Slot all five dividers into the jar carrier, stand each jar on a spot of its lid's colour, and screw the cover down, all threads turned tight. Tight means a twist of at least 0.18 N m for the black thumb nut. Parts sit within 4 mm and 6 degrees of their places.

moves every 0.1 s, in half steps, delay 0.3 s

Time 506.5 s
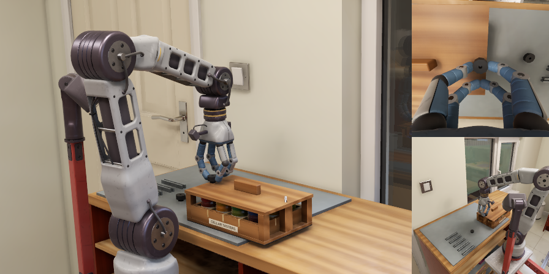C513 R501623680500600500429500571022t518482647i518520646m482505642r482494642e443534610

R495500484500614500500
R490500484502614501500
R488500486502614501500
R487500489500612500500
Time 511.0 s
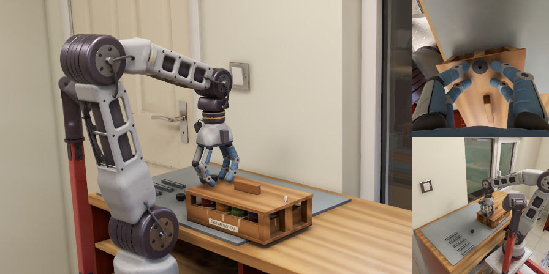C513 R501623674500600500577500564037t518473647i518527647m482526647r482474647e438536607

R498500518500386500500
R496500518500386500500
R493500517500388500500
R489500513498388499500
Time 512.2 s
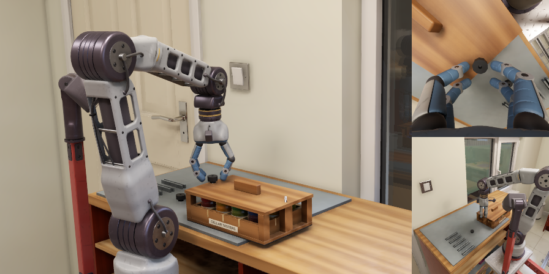C513 R498623682500600500400500494037t518473647i518527647m482526647r482474647e443535609

R497500497500470500500
hold
hold
hold
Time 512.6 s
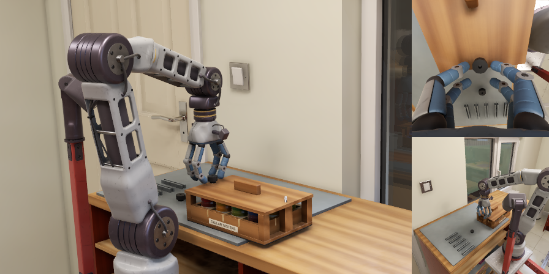C513 R495623681500600500423500436037t518473647i518527647m482526647r482474647e442535606

R502500501500502500500t500504500i500496500m500496500r500503500
R501500503500504500500t500508500i500493500m500493500r500507500
R499500502500504500500t500511500i500490500m500490500r500510500
R500500500500504500500t500506500i500494500m500495500r500505500
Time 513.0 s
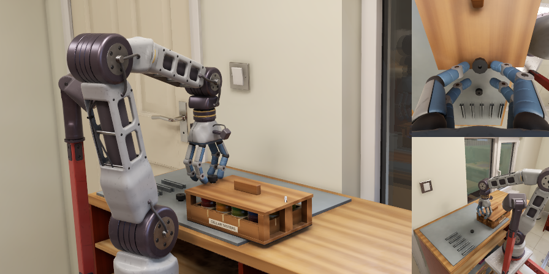C513 R495623681500600500426500432037t518473647i518526647m482526647r482474647e442535606

R500500500500504500500t500501500i500499500m500495500r500505500
R502500501500508500500t500506497i500493497m500495498r500505498
R504500501500526500500t500512495i500484494m500487495r500513495
R507500504500550500500t500517493i500476490m500481491r500519491
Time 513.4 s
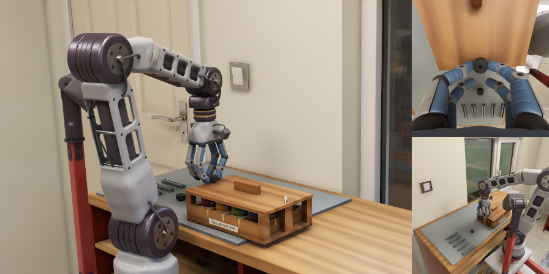C513 R495623681500600500425500434023t518481648i518520647m482518647r482482647e442535606

R511500506500578500500t500517493i500476490m500483492r500517492
R515500505500600500500t500518493i500475490m500489495r500511495
R516500501500610500500i500476490
R518498497500612500500m500491496r500509496
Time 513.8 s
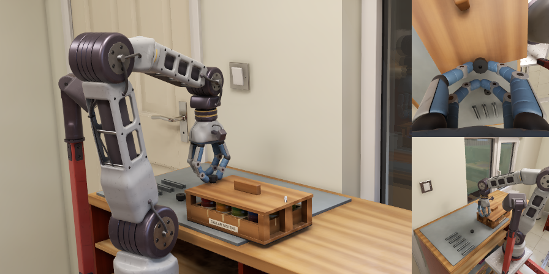C513 R496623682500600500410500457020t518482647i518519647m482506642r482494642e442535607

R516500495500614500500t501517493i500477490
R515500492500614500500t501516494i500478491m500492497r500508497
R513500487500614500500i500479492m500493497r500507497
R509500484500614500500t500515494i500480492m500494497r500506497
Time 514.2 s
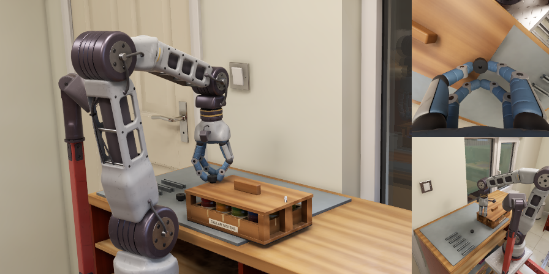C513 R500623682500600500406500535020t518482647i518519647m482505642r482494642e443535609

R507500485500612500500i500481492r500506497
R503500484500612500500t500514495i500482493m500495498r500505498
R499500483502614501500m500496498r500504498
R495500484502614501500
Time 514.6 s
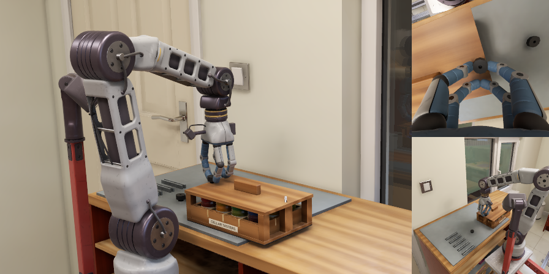C513 R502623679500600500454500589020t518482647i518519647m482506642r482494642e442534610

R492500485500614500500t500514495i500483494
R490500486500614500500r500504499
R487500489500614500500
R483500493500612500500
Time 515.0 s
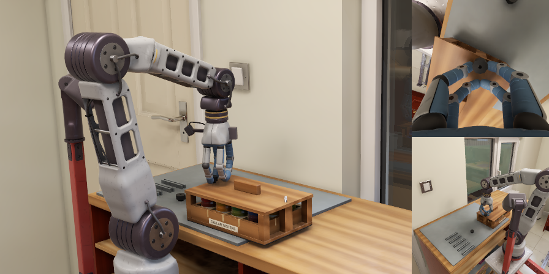C513 R502623675500600500545500589020t518482647i518518647m482506642r482494642e440535609

R482500496500612500500t501513495i500484494m500497499r500503498
R482500498503614499500
R482500503503614499500t501512496i500485495m500498499r500502499
R483500507500614500500
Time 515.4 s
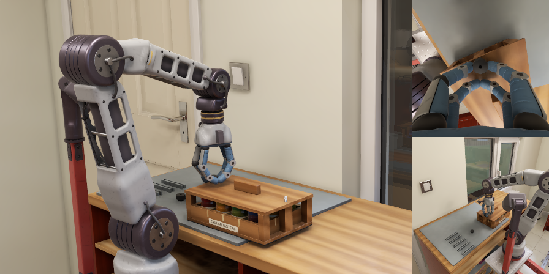C513 R499623673500600500596500527021t518482647i518519647m482506642r482493643e437536606

R486500510500614500500
R487500513500612500500
R491500516502612501500
R494500517502614501500t500511496
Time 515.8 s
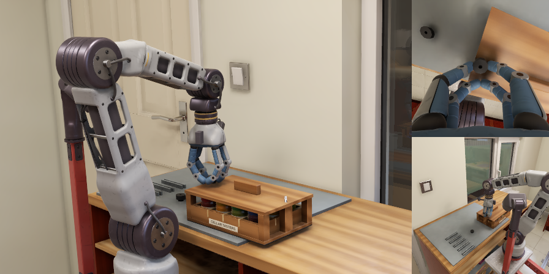C513 R495623673500600500584500446021t518482647i518519647m482506643r482493643e436537603

R496500518500614500500m500499500r500501500
R500500519500608500500i500486495
R502500513500586500500
R503500509500560500500
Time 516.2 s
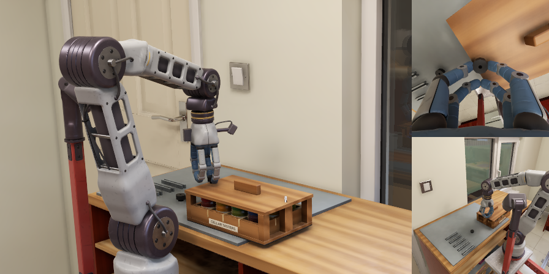C513 R493623676500600500517500401021t518482647i518519647m482506643r482493643e438537602

R503500505500530500500t500510496m500499499
R502500501500510500500i500487495
Rr500501499
hold
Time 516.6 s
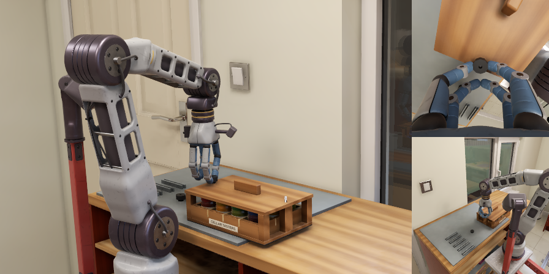C513 R494623679500600500462500408021t518482647i518519647m482507643r482493643e441536604

R500500500t500508497i500489496r500502499
R500500500500498500500t500503499i500496499r500501500
R500500500500496500500t500499500i500501500m500501500r500500501
R501500498500494500500r500499500
R499500497500488500500t500499500m500501500r500498500
R497500495500470500500t500499500i500501500m500502500
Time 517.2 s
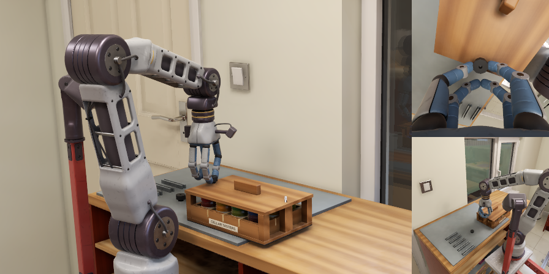C513 R494623679500600500461500408022t518482647i518520647m482507643r482493643e441536604

R498500493500450500500t500497500i500503500m500504501r500496501
R500500487500422500500t500494500i500506500m500511502r500490502
R501500484500400500500t500493500i500506500m500514503r500486503
R504500482500388500500t500496499m500513502r500487502
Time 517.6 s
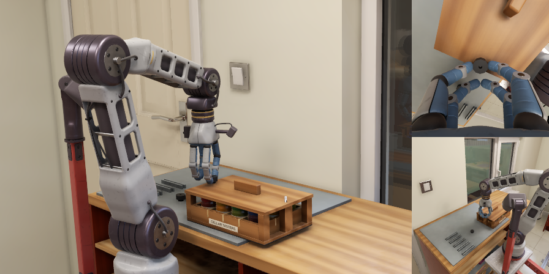C513 R493623679500600500468500405025t518480647i518521647m482508643r482491643e440536604

R507500483500386500500i500501499
R511500487500386500500m500505501r500495501
R514500490500386500500i500499500
R516500490501386498500
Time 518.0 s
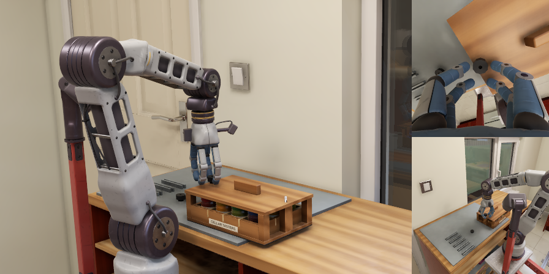C513 R494623676500600500539500408038t518473647i518527647m482521645r482479646e438537602

R516500495501386498500
R517500499498384499500
R520500504498384499500
R517500506500386500500
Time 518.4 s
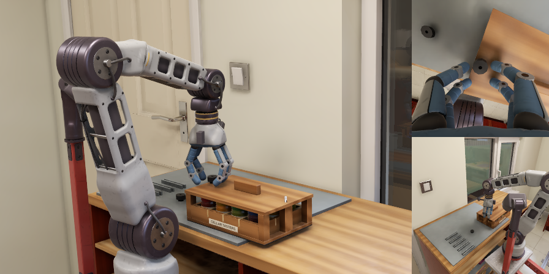C513 R496623673500600500591500458037t518473646i518527647m482526646r482474647e436537603

R514500509500386500500
R513500513500386500500
R510500516500386500500
R507500517500386500500
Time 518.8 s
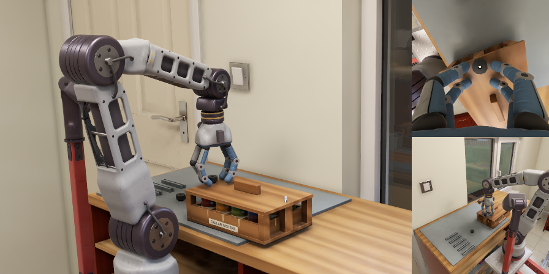C513 R500623673500600500592500540037t518473646i518526647m482526646r482474647e437536606

R503500518501386498500
R499500516501386498500
R494500517498386499500
R493500517498386499500
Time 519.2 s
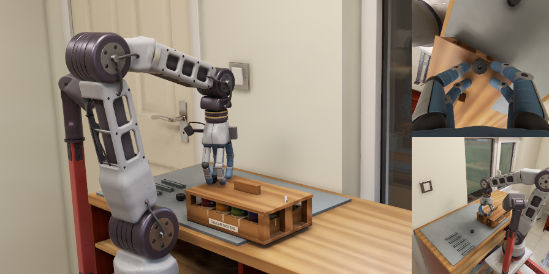C513 R502623676499600500521500598037t518473646i518526647m482526646r482474647e440535609

R489500513500386500500
R486500510500386500500
R485500508500390500500
R488498505500414500500
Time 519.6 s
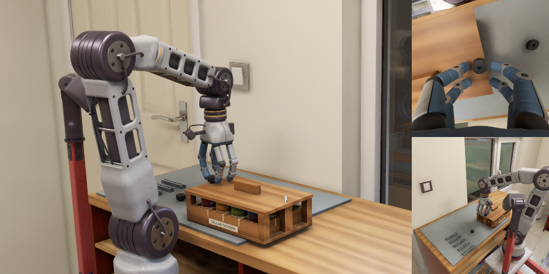C513 R502623680500600500441500581037t518473646i518526647m482526646r482474647e443534610

R491500501500442500500
R496500501500470500500
hold
hold
